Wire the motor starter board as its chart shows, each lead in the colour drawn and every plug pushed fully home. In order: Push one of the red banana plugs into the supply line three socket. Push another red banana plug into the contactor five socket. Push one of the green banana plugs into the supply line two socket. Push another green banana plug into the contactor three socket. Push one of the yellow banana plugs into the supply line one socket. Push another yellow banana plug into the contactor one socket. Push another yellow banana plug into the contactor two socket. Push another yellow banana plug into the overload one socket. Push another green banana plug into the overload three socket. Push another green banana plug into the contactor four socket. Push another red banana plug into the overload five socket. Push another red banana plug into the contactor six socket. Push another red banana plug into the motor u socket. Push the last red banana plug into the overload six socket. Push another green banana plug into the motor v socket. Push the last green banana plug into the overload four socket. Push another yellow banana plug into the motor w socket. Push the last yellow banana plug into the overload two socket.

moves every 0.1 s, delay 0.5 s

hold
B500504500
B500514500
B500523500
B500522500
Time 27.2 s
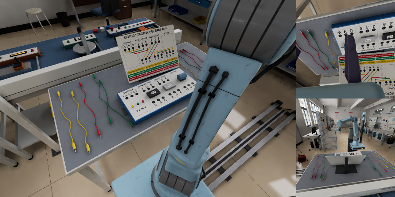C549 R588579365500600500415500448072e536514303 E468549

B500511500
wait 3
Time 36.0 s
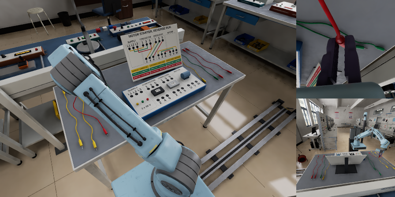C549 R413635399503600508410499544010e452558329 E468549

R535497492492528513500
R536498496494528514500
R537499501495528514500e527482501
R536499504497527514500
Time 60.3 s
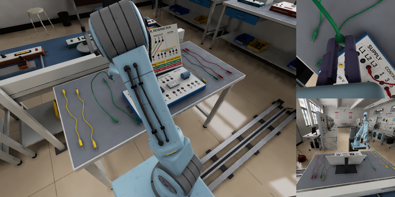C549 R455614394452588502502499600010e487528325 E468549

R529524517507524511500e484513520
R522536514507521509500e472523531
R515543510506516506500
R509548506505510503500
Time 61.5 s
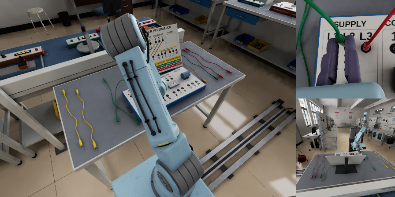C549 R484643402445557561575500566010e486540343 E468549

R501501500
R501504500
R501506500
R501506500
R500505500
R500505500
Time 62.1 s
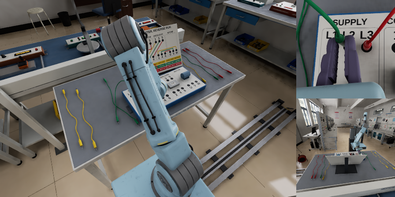C549 R484644402445557561575500567010e485542344 E468549

R500506500
R500508500
R500511500
R500513500
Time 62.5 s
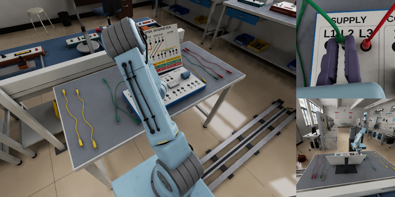C549 R485645402445557561575500567010e485544346 E468549

R500511500
R500510500
hold
R500502500
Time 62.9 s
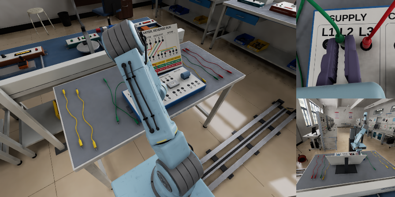C549 R485648402445557561575500567010e484546348 E468549

R500501500
R500502500
R500503500
hold
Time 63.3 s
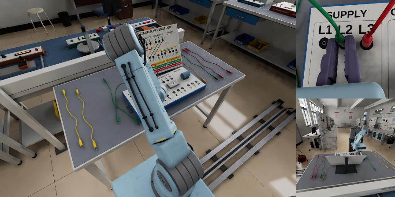C549 R485651402445556562575500567010e483549351 E468549

hold
R500504500499500499510
R500504500499500499508
hold
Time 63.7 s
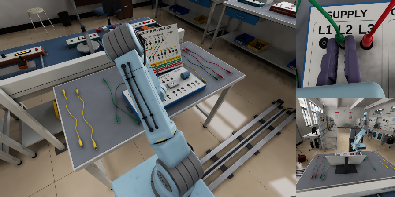C549 R485651402445556562575500567010e483548351 E468549

hold
R501499499
R502498499
R505493496
R509484490
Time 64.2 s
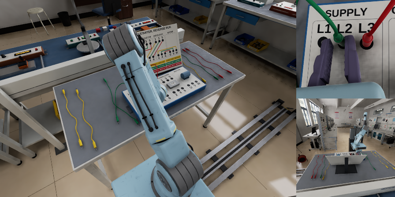C549 R485652402445557561575500567018e483549351 E468549

R511472485499498498500
R510458482496493496500
R505454483492489493500
R501459487490487490500
R497467490490486488500
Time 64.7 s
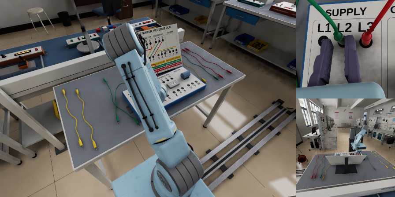C549 R486651401445557561575500567018e484548350 E468549

R496471492491487487505e522478465
R494472492491488487500
R492474492492489486500
R487478490491490485500e494493477
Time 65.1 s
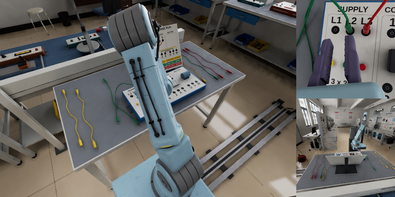C549 R489635394444564553568500573018e494531335 E468549

R479484485490492483500e484497479
R471490481490494480500e476500480
R468503480489501478500
R468517480488509477500
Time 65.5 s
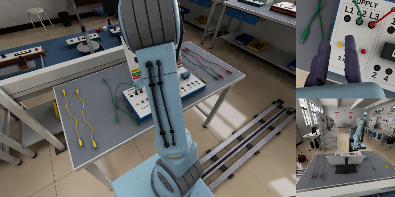C549 R488621390449579532553500585023e502520319 E468549

R471528483487516478500
R479531486487521481500
R485532489487524483500
R488532491486525485500
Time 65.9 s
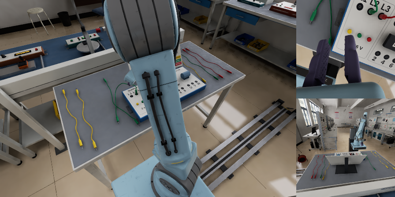C549 R480614384468593515542500591023e497519309 E468549

R491534493486525487500
R493536494485526490500
R493538494487523492500
R493542495489519495500
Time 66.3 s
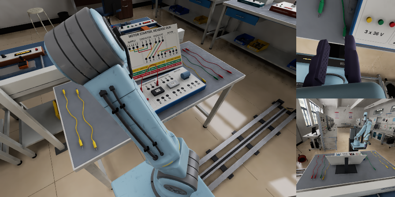C549 R469622377496600502557500582023e473529308 E468549

R494538496493513497500
R497530498496507499500
R498518499
R499508500
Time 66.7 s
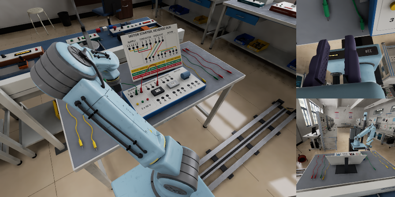C549 R464638373515596475586500551023e455546316 E468549

hold
hold
R500503491494500498500
R500508482488500496500
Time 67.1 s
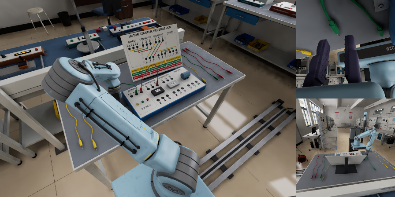C549 R461654371514591461595499532023e448560325 E468549

R499513481486500495500
R499516484487500496500
R499515490492500498500
R500512495497500499500
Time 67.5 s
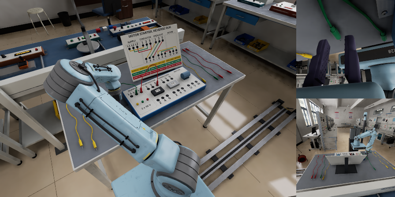C549 R461656371513591461595500532023e447561325 E468549

R500506498
R500502499
hold
R500500500500500500476
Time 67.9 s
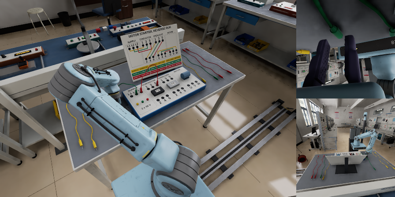C549 R461661364519582445595500532023e446567329 E468549

hold
hold
hold
hold
hold
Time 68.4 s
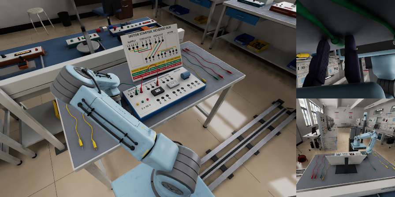C549 R461664363519580443595500532023e445570330 E468549

hold
hold
R501485501
R502468503501499500500
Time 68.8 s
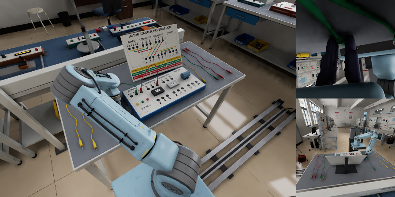C549 R461664363520580443595500532010e445570330 E468549

R505453506504495501500
R508446509506491502500
R510444511509487504500
R512445513512483507500
R513448514514481509500
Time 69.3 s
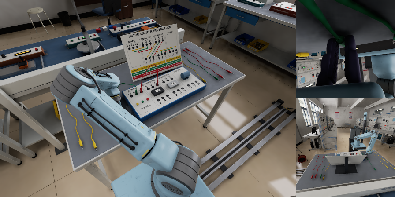C549 R461662363520580443595500532010e446568330 E468549

R514450516515480510500
R515452518515479512500
R517455520515480513500
R521456524514481515500
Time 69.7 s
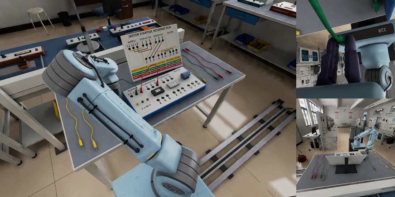C549 R464640366523586453590500544010e454551322 E468549

R524459527513483517500
R528465533512487518500
R532470536512491518500
R535477540512495519500
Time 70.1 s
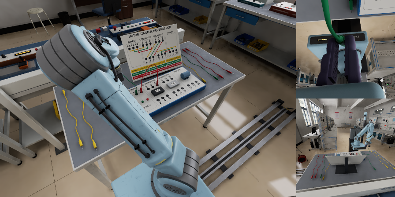C549 R470618373518596480573501568010e469533311 E468549

R537483541512499520500
R539491543512503519500
R538500542512507519500
R534516538512509519500
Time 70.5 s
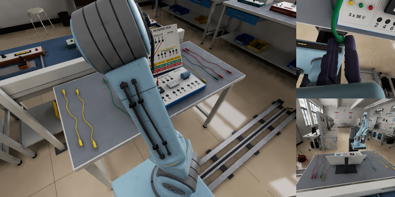C549 R480600385496600502553501585010e490521308 E468549

R529531532513511519500
R518540520512511516500e517509525
R509545509511511513500e522508521
R504548503510510511500e516510523
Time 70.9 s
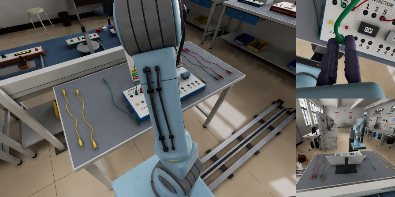C549 R494593400471594516550500587010e502519316 E468549

R502554501508509509500
R500558501507508507500
R500555500505506505500
R500549499
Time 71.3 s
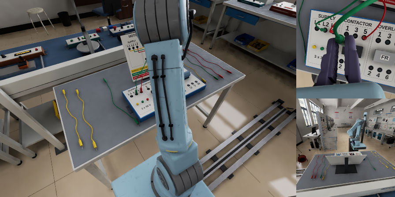C549 R509604416450577540563500578010e509523329 E468549

R499538499500501501500
R499526499
R499513499
R500503499500500500500
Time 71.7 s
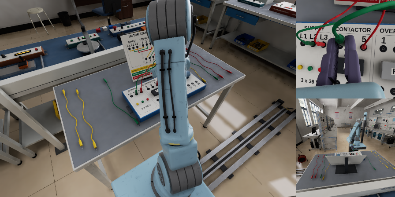C549 R510626417447563557573499569010e513530342 E468549

hold
R500500500
hold
R500503500
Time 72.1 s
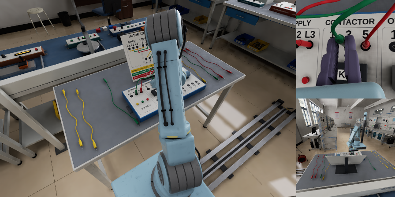C549 R510643417447561559575500566010e512541354 E468549

R500506501501500500500
R500507501
R500506500
R500505500
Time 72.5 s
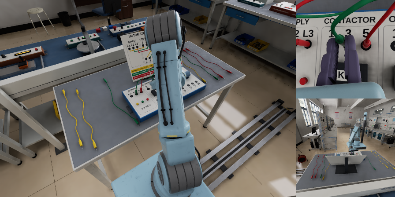C549 R510643417447561559575500566010e512541355 E468549

R500506500
R500507500
R501509500
R500511500
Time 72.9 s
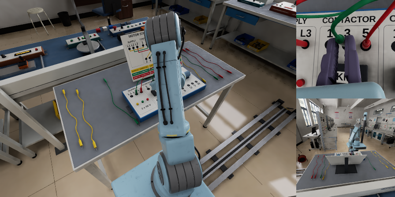C549 R510645417447560560575499566010e512543356 E468549

R500513500
R500510500
R500511500
R500506500
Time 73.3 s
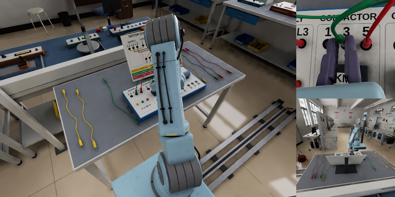C549 R510648417447560560575499566010e512545358 E468549

R500501500
hold
R500503500
hold
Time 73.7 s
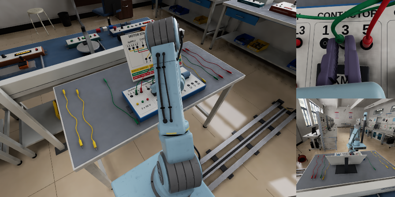C549 R510651418447559560575500566010e512547361 E468549

hold
R500503500499500499510
R500503500499500499508
hold
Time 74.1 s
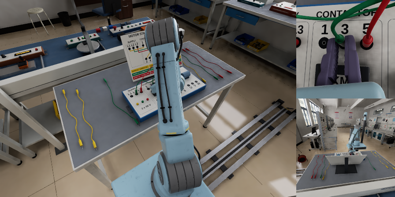C549 R510651417447560560575500566010e512547360 E468549

R500500500
hold
R502499500
R504496498
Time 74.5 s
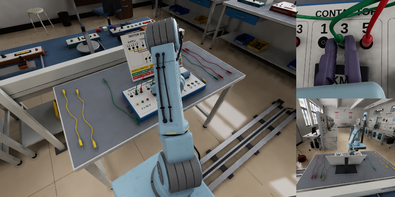C549 R510652417447560560575500566017e512548361 E468549

R509487492
R512476487
R514461485499498500500
R513450486498495499500
R509442488497490497500
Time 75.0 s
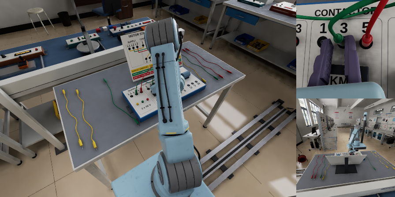C549 R511652417447561560575500566018e512548361 E468549

R502440492496486495505
R496444495495482493500
R490446497494479492500
R482452498494477491500
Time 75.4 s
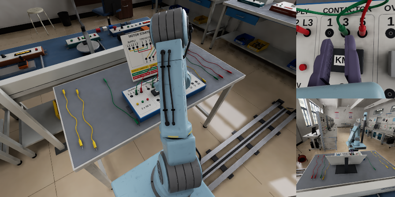C549 R515642413447561559574500567018e516539353 E468549

R472458499494474489500
R462467499495473488500
R455475500497473488500
R450483500498472487500
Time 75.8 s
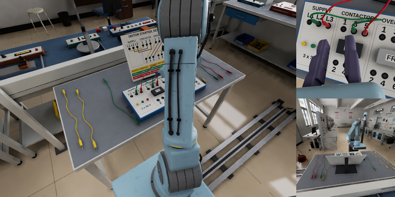C549 R516614408440569541556499583023e520525334 E468549

R449489499499472487500
R448494499500473488500
R448496499502473488500
R447500498503472488500
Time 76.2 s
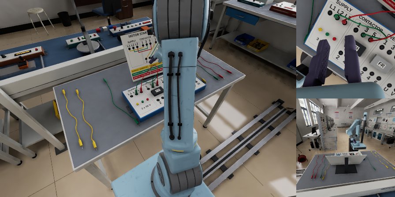C549 R503597408442581513522500598023e517522328 E468549

R447502498505472488500
R448505499506473489500
R448507498507474490500
R450509498508474491500
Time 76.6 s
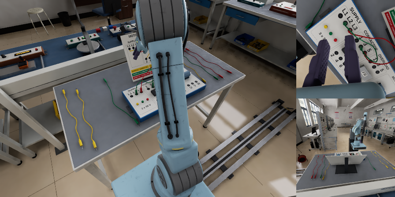C549 R481593408458590492481500598023e508525332 E468549

R451510498509473492500
R451513498509473492500
R450516498510473493500
R452519498511474495500
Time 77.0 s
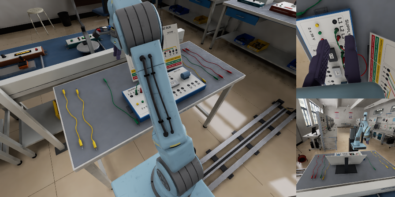C549 R461594407477596485446500584023e495532337 E468549

R453521498512473496500
R455524498513473497500
R457526498513474498500
R460530498513474500500
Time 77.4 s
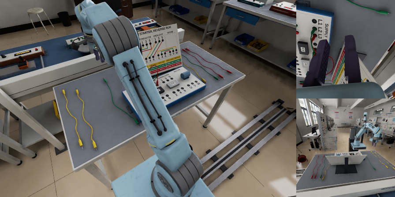C549 R437599406497600494415501552023e481540339 E468549

R460534498512473501500
R463539498512474502500
R465543499511477503500
R467549498510480504500
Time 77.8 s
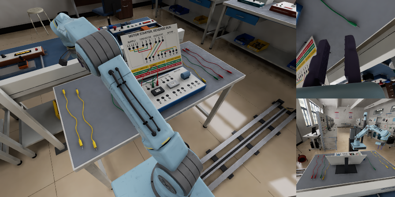C549 R417609405502599512401500514023e469547338 E468549

R471551499508483504500
R476552499505488503500
R481548500503493502500
R486540500502496502500
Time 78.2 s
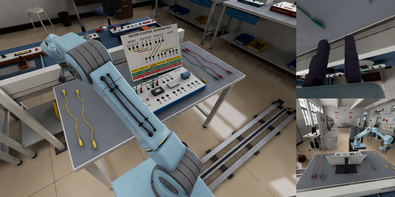C549 R402621405495596527402501479023e461553336 E468549

R491530500
R496517500
hold
hold
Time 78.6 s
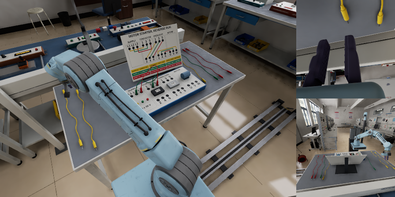C549 R388646404482592534411501454023e454563338 E468549

hold
hold
hold
R499504509505500502500
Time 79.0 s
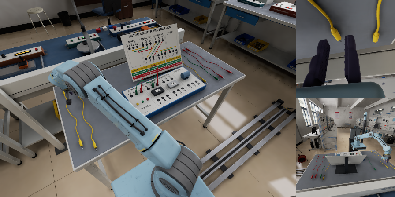C549 R384656404480592535413500451023e450572339 E468549

R497509518510500505500
R497514520512500506500
R498514516511500506500
R499514509506500504500
R499511505
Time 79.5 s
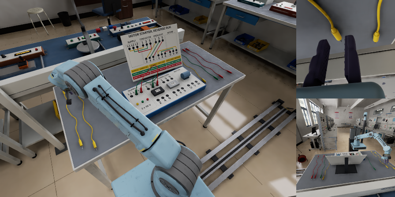C549 R384656404480591536413500452023e450572339 E468549

hold
R500502500
hold
R500500500501500500476
